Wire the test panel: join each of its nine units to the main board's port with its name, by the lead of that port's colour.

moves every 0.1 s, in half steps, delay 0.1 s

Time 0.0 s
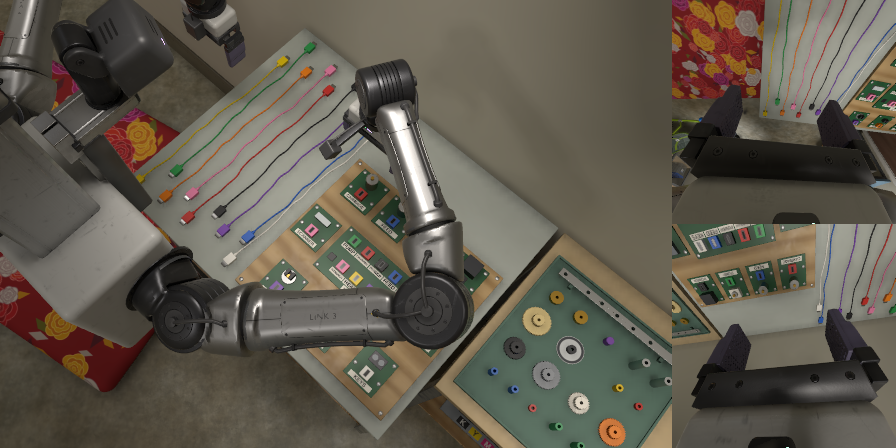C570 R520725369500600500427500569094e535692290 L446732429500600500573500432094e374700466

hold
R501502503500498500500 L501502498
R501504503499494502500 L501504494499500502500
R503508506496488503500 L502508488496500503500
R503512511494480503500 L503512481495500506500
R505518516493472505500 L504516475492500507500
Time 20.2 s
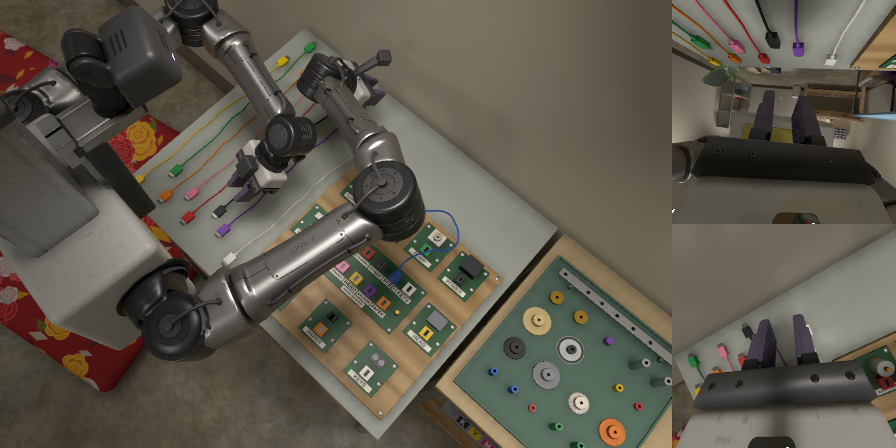C570 R523767428564568536549500413025e522709339 L450769366436568464548500412025e431731447

R469550580516472476500 L450544496483472526500
R472552571518472477500 L456546498484472524500e447558531
R478552556518474477500 L466542500483474521500e449552527
R487546540518476481500 L477536499484478519500
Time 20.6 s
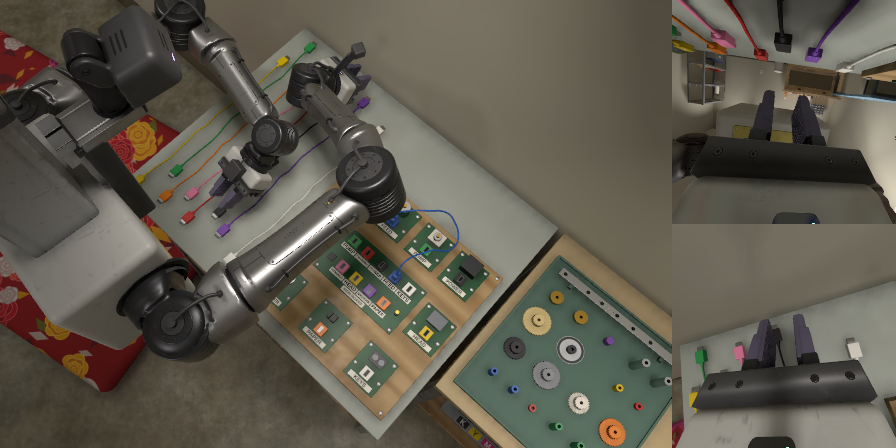C570 R518776442565554553563500423025e517716347 L442777365434554447563500422025e423741452

R494536521514482486500 L487528499488482515500
R499524508510488491500 L496518500492488510500
R499512502506492496500 L500510500494494504500
hold
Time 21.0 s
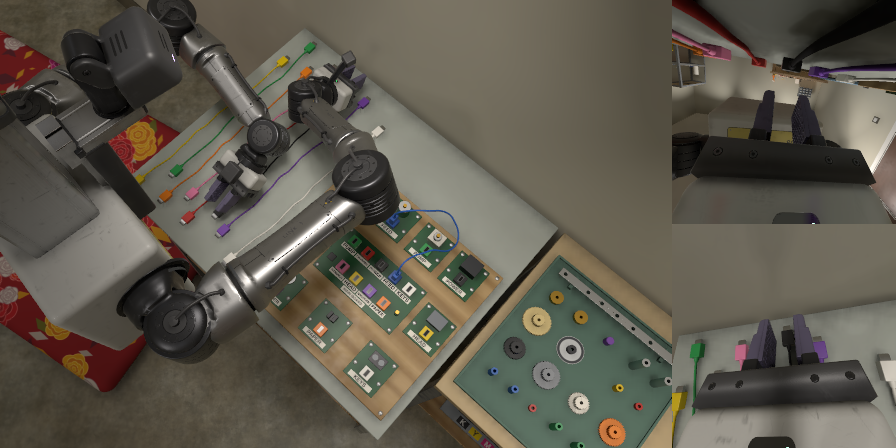C570 R516782446563542566572500431025e516725350 L439783365436542435571500430025e415750455

R500500500500500500500
hold
hold
R501512498e496498505 L499512502502498501500
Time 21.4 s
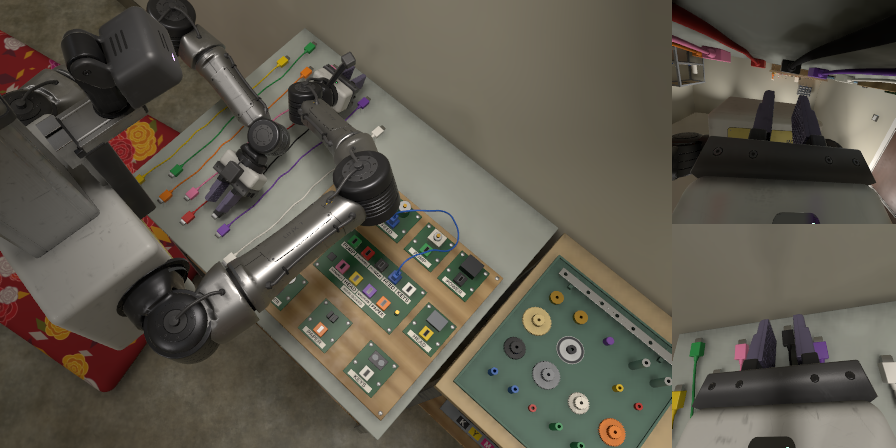C570 R516782446563542566572500431025e516725350 L439783365436542435571500430025e415750455

R503522499e497508503 L501522503
R500528500 L501528503
R500528500500498500500 L502526501500498500500
R500524500 L500524500
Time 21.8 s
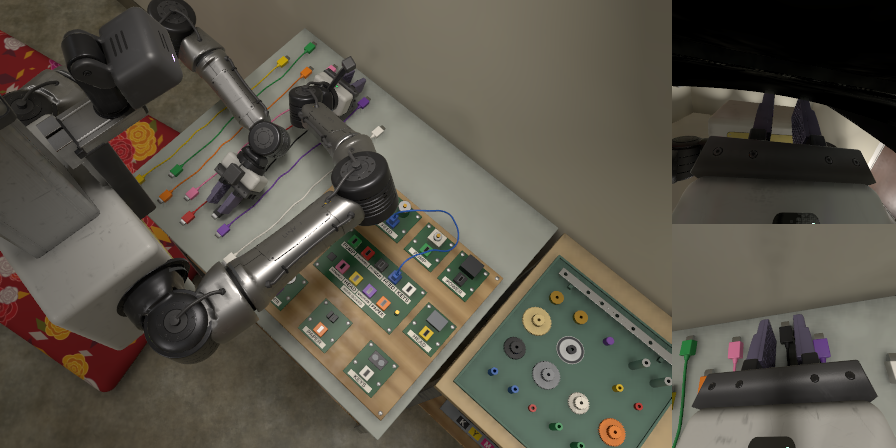C570 R516787446563542566572500431025e515726350 L439787366437542435572500431025e415752455

R500520500 L500520500
hold
R500502500 L500504500
hold
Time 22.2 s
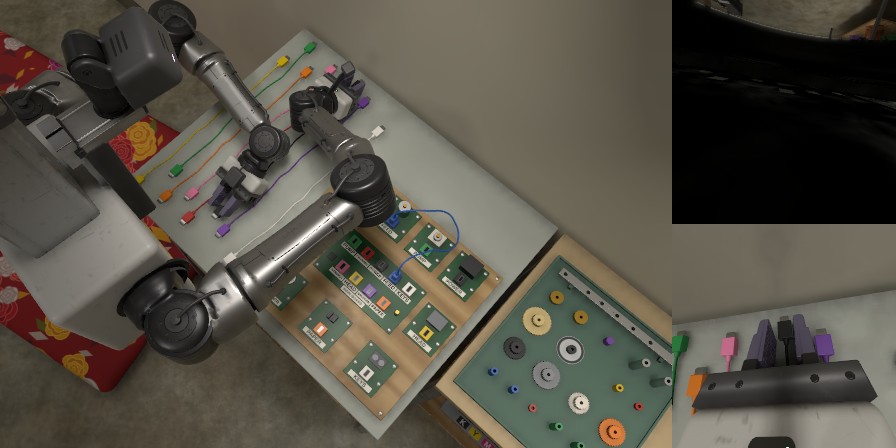C570 R516790446562542566573500432025e515729351 L440790366437542434573500431025e414754455

R500500500500500500475 L500500500500500500475
R500500500
hold
hold
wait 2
